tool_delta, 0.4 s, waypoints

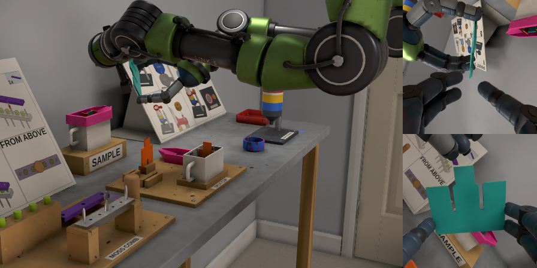R -129 220 1242, -97 26 1, -17 -66 73, 80, tips 0 -50 145, 12 47 147, -12 47 147. L -151 160 1177, 8 26 96, -97 25 2, 18, tips 0 18 145, 12 -17 147, -12 -17 147. Camera 435, 0 26 96, 100 -1 0

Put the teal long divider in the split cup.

R500500500500500500485t500513500i500490500m500490500 L515502528500498500501t500501500i500500500m500500500
